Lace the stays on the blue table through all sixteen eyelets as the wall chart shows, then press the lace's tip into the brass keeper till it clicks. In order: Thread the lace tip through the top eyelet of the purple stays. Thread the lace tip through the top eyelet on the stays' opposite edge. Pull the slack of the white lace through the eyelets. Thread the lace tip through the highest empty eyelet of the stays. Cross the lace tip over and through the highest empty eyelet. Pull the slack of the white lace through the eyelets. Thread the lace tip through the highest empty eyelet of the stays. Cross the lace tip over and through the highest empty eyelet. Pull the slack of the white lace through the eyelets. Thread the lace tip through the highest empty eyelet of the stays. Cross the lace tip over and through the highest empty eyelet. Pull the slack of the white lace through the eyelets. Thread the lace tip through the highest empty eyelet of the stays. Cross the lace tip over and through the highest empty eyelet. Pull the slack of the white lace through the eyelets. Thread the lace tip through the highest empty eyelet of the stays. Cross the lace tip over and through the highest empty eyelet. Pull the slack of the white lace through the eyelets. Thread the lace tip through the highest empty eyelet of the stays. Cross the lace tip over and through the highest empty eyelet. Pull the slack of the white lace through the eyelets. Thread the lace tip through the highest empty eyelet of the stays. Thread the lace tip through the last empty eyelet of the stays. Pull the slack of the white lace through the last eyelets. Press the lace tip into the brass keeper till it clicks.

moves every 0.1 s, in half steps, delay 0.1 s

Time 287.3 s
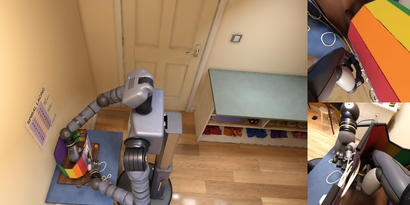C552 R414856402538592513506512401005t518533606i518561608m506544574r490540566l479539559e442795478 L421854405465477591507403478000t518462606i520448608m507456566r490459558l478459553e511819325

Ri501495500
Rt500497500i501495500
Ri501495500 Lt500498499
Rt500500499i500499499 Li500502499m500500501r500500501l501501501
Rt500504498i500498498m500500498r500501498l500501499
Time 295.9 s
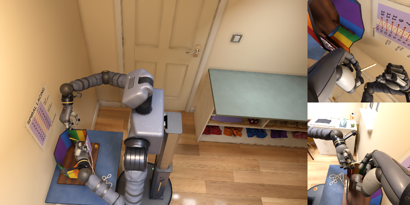C552 R411785421542587474456495410007t517531607i518563608m506544574r490540566l479539560e444775512 L415798405495460592545417467000t517463606i519448608m506456567r490458560l478459554e498814314

R503510535481542472500 L486508482480518548500
R503518525482542471500 L485508486480522548500
R505526519483542469500 L485506491480524545500
R508530516483542469500 L483502492481526544500
R509530515483542469500 L484500495481528544500
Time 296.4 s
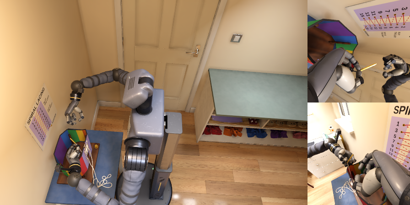C552 R412788428546568443424497435007t517531607i518563608m506544574r490540566l479539560e461780525 L412801402526482595571437469000t517463606i519448608m506456567r490458560l478459554e489812311

R509528515483542469500 L484498498481528544500
R509528515483542469500e558496533 L486498499481528544500
R510530513483540469500 L484498501481528544500
R513530513482540468500 L484498501481530541500
R515526509483538467500 L486500502481532541500
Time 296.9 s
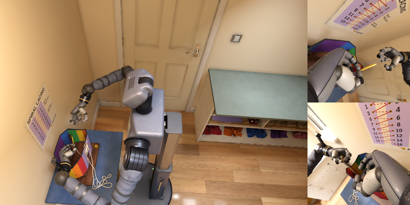C552 R414795431535545418406514468007t517531607i518563608m506544574r490540566l479539560e477781533 L409802401551513585582462457000t517463606i519448608m506456567r490458560l478459554e475808312

R521522506484532462500 L487502507481534538500
R527518501485526458500 L487504513480536535500
R531516496482522455500 L488506516480538532500
R533514493481518452500 L490506520481540531500t501496498i501504497
R537512491481516452500 L490506520481540531500m500499499r500500499l501500499
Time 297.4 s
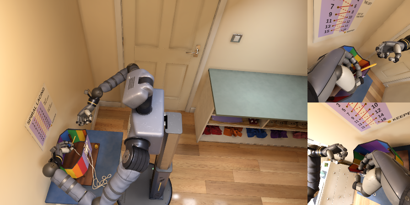C552 R420799431523519405412545488007t517531607i518563608m506544574r490540566l479539560e486779537 L406804403566546560573478435000t517463606i519448608m506456567r490458560l478459554e458802316

R539512492481516452500 L491508521478540531500
R540512491480516451500 L492508519478540531500
R537514491480516451500 L494508524480542530500m500500499
R535518494480518454500 L496508525481542528500
R530528500480520457500 L496510528482542529500
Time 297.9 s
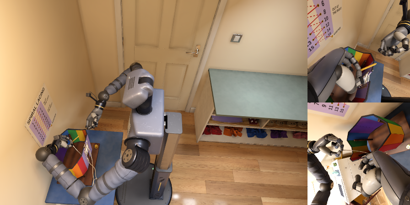C552 R430802428511493401438577488007t517531607i518563608m506544574r490540566l479539560e492778539 L404807407566572523549482415000t517463606i519448608m506456566r490458559l479459553e443794326

R527534501480524457500 L497512530482544529500
R525538504480526457500 L500514533484544528500
R524538506479526458500 L501514534482544527500
R521540506479528458500 L501514534482544527500
R520538503479526461500e516504499 L501512531485542526500e473470542
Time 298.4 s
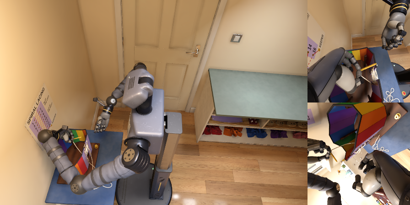C552 R435811429482475405469593482007t517531607i518563608m506544574r490540566l479539560e499779540 L403812414547587486517476404000t517463606i519448608m506456565r490458559l479459553e433787338

R513524503488516476500e507502501 L501508518491526515500e483478522
Re503500500 Lt500497499i500503498
Lm500500501l500500501
R500500497500500500500 L500500497502500501500m500500502r500500501
L500500500
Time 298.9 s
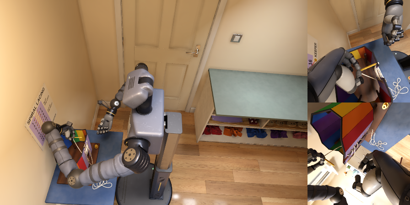C552 R437815430469472409480595478007t517531607i518563608m506544574r490540566l479539560e502779540 L403813417535590474504471404000t517462606i519448608m506456566r490458559l479459554e429782344

hold
hold
hold
R488546496503498492500 L499548502
R475594490505498486500 L500598503
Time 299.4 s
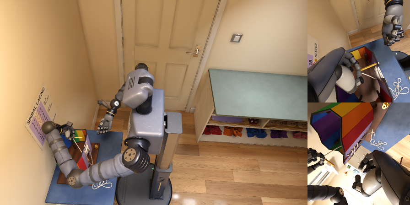C552 R437815430469472409481596478007t517531607i518563608m506544574r490540566l479539560e502779540 L402814417535590475505472404000t517462606i519448608m506456567r490458560l479459554e429782344

R469614488507498485500 L502622504
R469614491508498483500 L498618506
R471612492508498483500 L498614506
R472604491508500486500 L502606504i501504498
R471576482507500491500 L503582502t501497498
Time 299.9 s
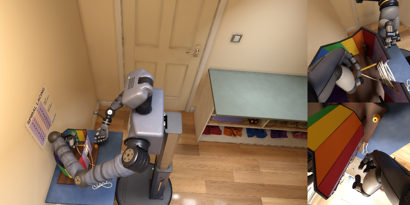C552 R428845427467482407495598483007t517531607i518563608m506544574r490540566l479539560e499796528 L402845418535590475504471404000t517462606i519448608m506456567r490458560l479459554e435792347

R471548475505500494500 L500558500t501496498m500500499r499500499
R473530469 L500542500l500500499
R476518469e471516475 L500534500t500497499i500503498
R485508471e473510482 L501520498m500500501r500500501l501500500
R494504472e480506487 L502506501
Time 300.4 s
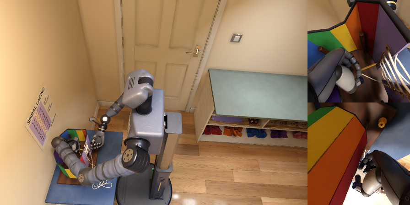C552 R421856420467486407499599485007t517531607i518563608m506544574r490540566l479539560e492805518 L403859418535590475504471404000t517462606i519448608m506456566r490459559l478459553e438796352

R499502472 Ll500500501
R498498473
R499498482
hold
hold
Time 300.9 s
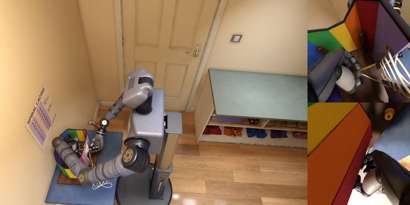C552 R421856414466486407499599485007t517531607i518563608m506544574r490540566l479539560e488806515 L403859419535590475504472404000t517462606i519448608m506456567r490458560l478459555e438796352

hold
Rt500501500
hold
hold
L501500498
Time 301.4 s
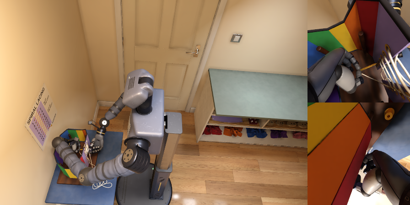C552 R421856414466486407499599485006t517532606i518563608m506544574r490540566l479539560e488806515 L403859419535590475504472404000t517462606i519448608m506456567r490458560l478459555e438796352

L502500497
L505502496500498497500
L508502499499498494500
L513504500499498494500
L516502499499498492500
